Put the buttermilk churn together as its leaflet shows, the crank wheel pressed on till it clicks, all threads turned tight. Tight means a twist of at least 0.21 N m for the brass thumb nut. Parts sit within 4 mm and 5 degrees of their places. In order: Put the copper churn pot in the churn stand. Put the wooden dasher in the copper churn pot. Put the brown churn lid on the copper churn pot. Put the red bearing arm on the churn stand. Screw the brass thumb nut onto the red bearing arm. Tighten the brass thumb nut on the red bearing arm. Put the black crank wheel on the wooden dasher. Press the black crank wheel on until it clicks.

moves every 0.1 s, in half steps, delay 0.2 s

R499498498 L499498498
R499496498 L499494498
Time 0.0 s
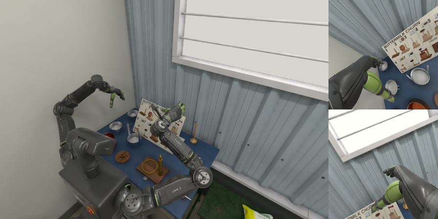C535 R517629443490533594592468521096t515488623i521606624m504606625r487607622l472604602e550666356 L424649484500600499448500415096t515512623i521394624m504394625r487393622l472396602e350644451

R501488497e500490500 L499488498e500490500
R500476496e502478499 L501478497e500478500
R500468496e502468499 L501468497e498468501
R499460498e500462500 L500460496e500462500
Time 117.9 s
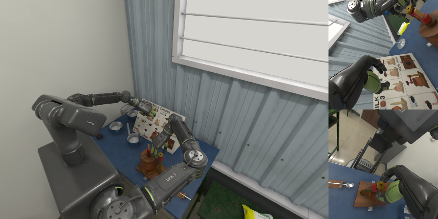C535 R501685402500600500421500438035t515522624i524571626m507571625r490540566l479539560e535631348 L482669472532587538412513545032t515477624i523430625m507430626r490460566l478461560e373631450

hold
hold
hold
R500500496t500504500i500494500m500495500
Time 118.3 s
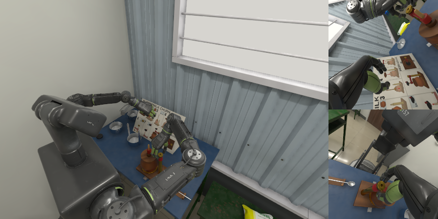C535 R502685401501600500422501437035t515522624i524571626m507571625r490540566l479539560e535631348 L482669472532587538412513545032t515477624i523430625m507430626r490460566l478461560e373631450

R501500493498502501500
R502500495498504501500t500504500i500494500m500495500
R503498496500510500500t500504500i500493499m500495500
R501498497500524500500i500499499m500495500
R501498497500538500500t500499500i499497499m500499499
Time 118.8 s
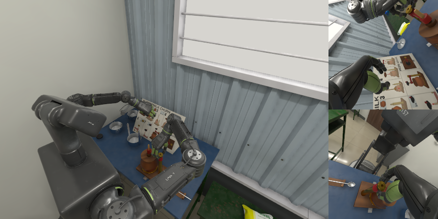C535 R502685401501600499421500439026t515526624i524566626m507566625r490540566l479539560e536631347 L482669472532587538412513545032t515477624i523430625m507430626r490460566l478461560e373631450

R501498497502558499500t502507498i498494498m499497498r500500499l500500499
R503498496502578499500t502515496i498490498m499493497r500500497l500500497e542502440
R503498496502594499500t503520494i498488497m499491496
R501496497502602499500t503518495m500491497r500500497l501500497e545484418
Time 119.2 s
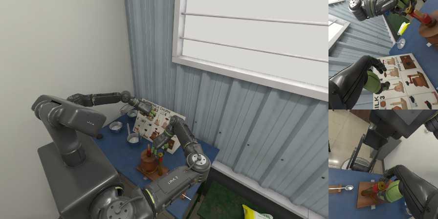C535 R502685401501600499405501470023t514527624i524565625m506565625r490540566l479539559e542632338 L482669472532587538412513545032t515477624i523430625m507430626r490460566l478461560e373631450

R501496497503604501500r500500497l501501498
R501496497503602501500m500491497l501501498e530464430
R501496497503588501500r500500497l500500498e518440449
R499496498502570499500l500500498e504416476
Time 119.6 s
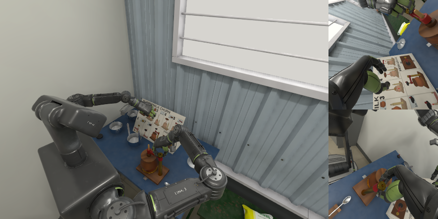C535 R502685401501600499410502543022t514528624i524565626m506565625r490540562l479540555e551627321 L482669472532587538412513545032t515477624i523430625m507430626r490460566l478461560e373631450

R499496498502562499500t502518495r500501497l500500498e488400499
R499496498502558499500e479404508
R498496496500556500500r500501498l500501498e482436509
R498496496501554502500
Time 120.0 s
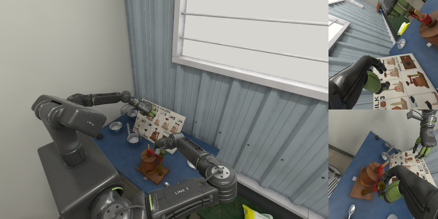C535 R502685401501600499444501583022t515527624i524564626m506564625r490541558l479540553e549608319 L482669472532587538412513545032t515477624i523430625m507430626r490460566l478461560e373631450

R498496496501552502500r499501499
R500496496500558500500
R498498496500572500500
R498498496500586500500t504518495r500501499
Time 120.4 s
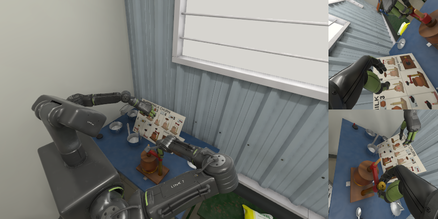C535 R502685400501600499481501598022t514528624i524564626m506564625r490542557l478541551e548606320 L482669472532587538412513545032t515477624i523430625m507430626r490460566l478461560e373631450

R499496498500596500500e479516561
R499498498500604500500
R498498496499608498500e452510590
R498498496499608498500
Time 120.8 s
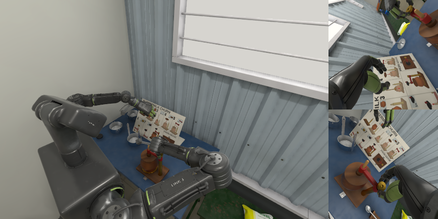C535 R502685401500600499544500590022t514527624i524564626m506564625r490542556l478541551e544610332 L482669472532587538412513545032t515477624i523430625m507430626r490460566l478461560e373631450

R496498497499596498500e451514573
R498498496500578500500
R498498496498548501500
R498496496498520501500
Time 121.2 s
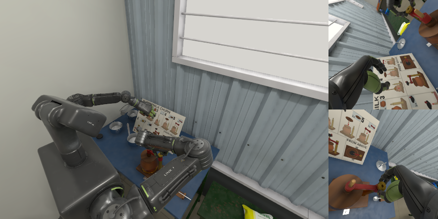C535 R502685401501600500593499536022t514528624i524564626m506565625r490542556l478541551e534613347 L482669472532587538412513545032t515477624i523430625m507430626r490460566l478461560e373631450

hold
Rt504517495i498490497m500492497l500501500
Rt502511497i499493498m500495498
R496498497500494500500t501504499i500497499m500498499
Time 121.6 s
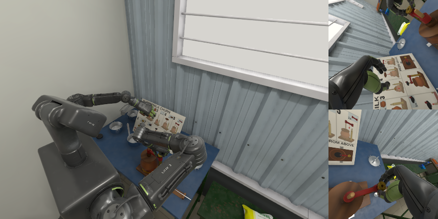C535 R502685401501600500598499522022t514528624i524564626m506564625r490542556l478541551e533614349 L482669472532587538412513545032t515477624i523430625m507430626r490460566l478461560e373631450

R496498497500488500500t500499500i500501500m500501500l500499500
R498496496500468500500t500497500i500502500m500502500
R499498498500446500500t500495500i499504500m500504500
R501498497500424500500t500494500i499506499m500505499r500500503l500500501e536482449
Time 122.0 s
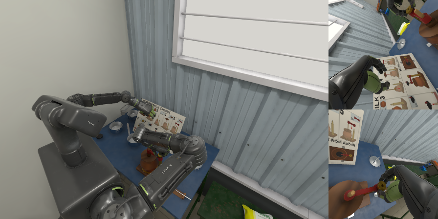C535 R502685401501600500596499529025t514527624i524566626m506567626r490542556l478542551e535613347 L482669472532587538412513545032t515477624i523430625m507430626r490460566l478461560e373631450

R501498497500404500500t500497500m500504499r500499504l501498506
R500498496500394500500i500502500m500502500r500497504e548486417
R500498496500392500500t501501500r500498505l501499502
R501496497500398500500r500500504l500500502
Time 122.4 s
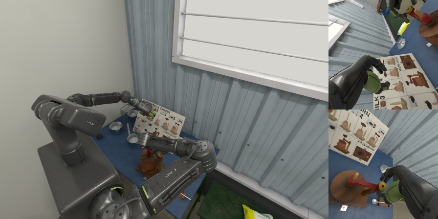C535 R501685401501600499561500579035t514522624i523572625m506572625r490542559l478540555e544610333 L482669472532587538412513545032t515477624i523430625m507430626r490460566l478461560e373631450

R500498496499406503500r500500504e518478445
R501498497499416503500e499458471
R500496500501434502500r500500502l501500502e489456492
R500496500503448501500
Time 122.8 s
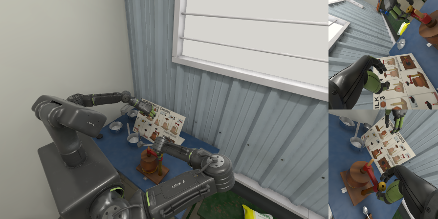C535 R501686400501600498491502600034t515522624i524572626m506572625r490540564l478539557e547605321 L482669472532587538412513545032t515477624i523430625m507430626r490460566l478461560e373631450

R502496499503452501500
R504498498502452499500l500500501e518546491
R503500496500448500500
R502500495498440501500
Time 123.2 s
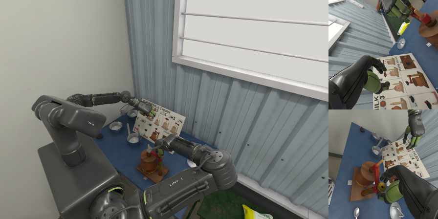C535 R501685401501600500453501588034t515522624i524572626m506572625r490540566l479539559e548605320 L482669472532587538412513545032t515477624i523430625m507430626r490460566l478461560e373631450

R500500496500436500500
R498498496500426500500
R498498496500408500500e483550553
R498498496500394500500
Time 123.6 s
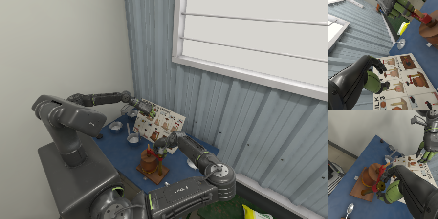C535 R502685401501600499419501558034t515522624i524572626m506572625r490540566l478539560e550621322 L482669472532587538412513545032t515477624i523430625m507430626r490460566l478461560e373631450

R498498496500390500500
R499498498500390500500e448512590
R501500497500392500500
R500500496500400500500
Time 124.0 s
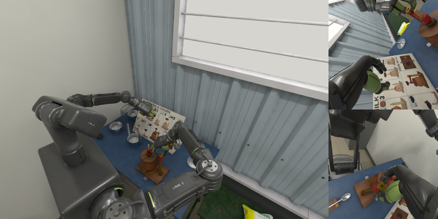C535 R501685401500600499401500485034t515522624i524572626m506572625r490540566l478539560e542627339 L482669472532587538412513545032t515477624i523430625m507430626r490460566l478461560e373631450

R500500496499414498500e447494561
R501498497501442497500
R503498496501474497500
R502500495
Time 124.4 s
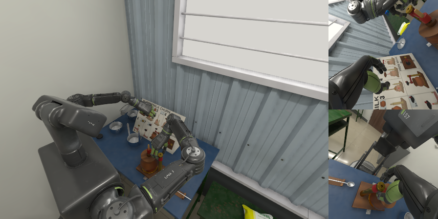C535 R501685401500600499434499425034t515522624i524572626m506572625r490540566l478539560e532627351 L482669472532587538412513545032t515477624i523430625m507430626r490460566l478461560e373631450

hold
hold
R501498497501500497500t500504500i500494500m500495500
R502498499
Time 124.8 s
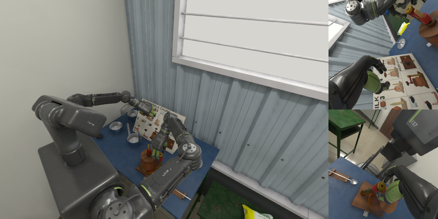C535 R502685401500600499438500421034t515522624i524572626m506572625r490540566l478539560e532627352 L482669472532587538412513545032t515477624i523430625m507430626r490460566l478461560e373631450

Ri500494500m500495500
Rt500503501i500494500m500495500
R500498496500504500500i500499499m500495500
R501498497500510500500t499500500i500497499m500499500
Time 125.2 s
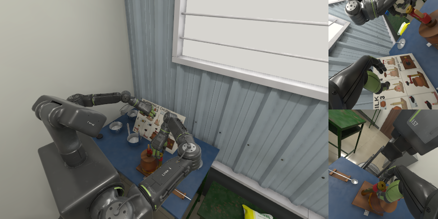C535 R502685401501600500438501421026t515526624i524566626m506567625r490540566l478539560e531626352 L482669472532587538412513545032t515477624i523430625m507430626r490460566l478461560e373631450

R501500497500520500500t500508497i499494498m500497498r500500499l500500499
R501500497502536499500t501514496i499491498m500494497r500500497l501500497
R503498496502556499500t502513496
R501498497503576501500t503513497i498491498m500493498r500500497l501501497e543498450
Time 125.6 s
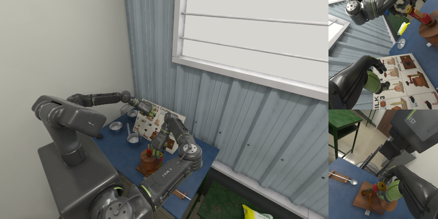C535 R502685401502600499430501429023t514527624i524565625m506565625r490540565l478539559e534627349 L482669472532587538412513545032t515477624i523430625m507430626r490460566l478461560e373631450

R501498497503590501500t503515496i498490497m500492497r500500497l501500498
R503496496502600499500t503517495i498489497m500491497l500500498
R503496496502606499500t503518495r500500497l500500498e547486417
R503496496503604501500l500500498
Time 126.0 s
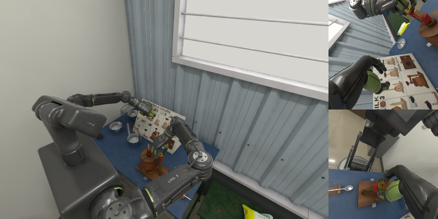C535 R502685401502600500402502480022t515528624i524565626m506565625r490540561l479540555e544627335 L482669472532587538412513545032t515477624i523430625m507430626r490460566l478461560e373631450

R501496497503598501500r500501497l500501498e528464433
R501496497503592501500e514438451
R501496497503576501500e500422473
R499496498503558501500m499491496r500501498l500501498
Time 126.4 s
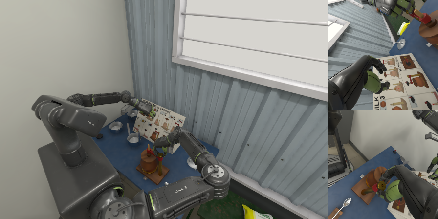C535 R502685401502600499415502553021t515528624i525565626m506565625r490541558l479540553e550618321 L482669472532587538412513545032t515477624i523430625m507430626r490460566l478461560e373630450

R499496498502548499500
R499496498502546499500
R499496498500544500500r499502499e477442513
R498496496500546500500e489476505
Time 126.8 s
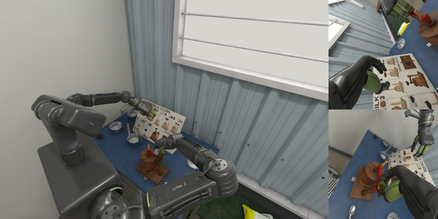C535 R502686400502600500446501584021t515528624i525564626m506564625r490542556l478541551e547603321 L482669472532587538412513545032t515477624i523430625m507430626r490460566l478461560e373631450

R498496496500548500500
R500496496501550502500
R501496497501552502500t505518495
R499498498500568500500t504516495i498490497m500493497
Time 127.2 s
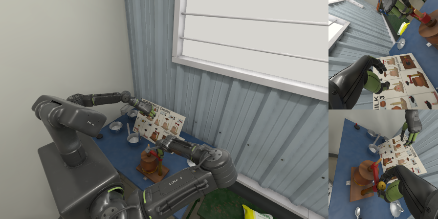C535 R502686400502600499477501597021t514528624i525564626m506565625r490543556l478541551e547602321 L482669472532587538412513545032t515477624i523430625m507430626r490460566l478461560e373631450

R498498496500590500500t504516495e486522549
R498496496502592499500t504517495
R499496498502580499500t505518494i497489496m500491496
R501498497500570500500t507518494e467506560
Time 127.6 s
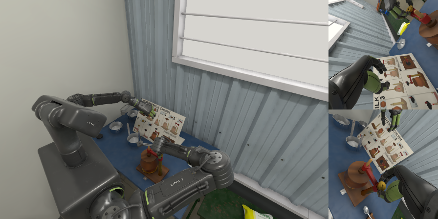C535 R502685400501600500532500595021t513528624i525564626m506565625r490543556l478541551e545607329 L482669472532587538412513545032t515477624i523430625m507430626r490460566l478461560e373631450

R501498497500568500500t509518494m500490496
R502498495500570500500t511519494i498490497
R500498496500570500500e462510554
R498498496500568500500t513519494
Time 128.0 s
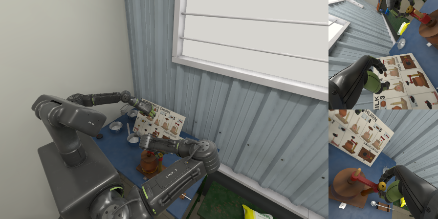C535 R502685401501600500575499566021t510528623i524563625m506565625r490543556l478541551e538609341 L482669472532587538412513545032t515477624i523430625m507430626r490460566l478461560e373631450

R500498496499568498500
R502498495500570500500
R502498490500568500500t503517495m499488495
R500498487498548501500t498512497i498494498m499487495e478514524
